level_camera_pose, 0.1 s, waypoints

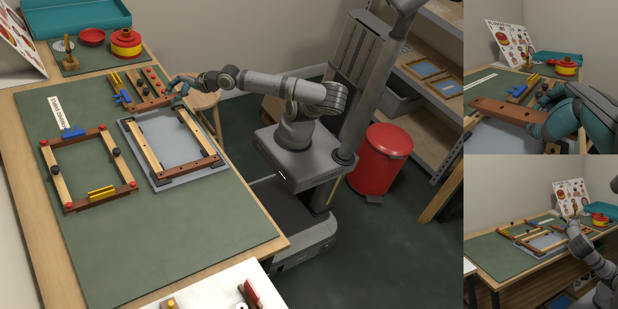R -87 894 1119, -62 73 -30, -51 -7 86, 19, tips 13 22 104, 20 54 105, 5 54 105. Base. Camera 985, 9 71 70, 99 -13 0
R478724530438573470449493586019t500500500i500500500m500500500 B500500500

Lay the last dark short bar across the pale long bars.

R476724528434568468450493587005t501513496i499494498m500494497 B499500500
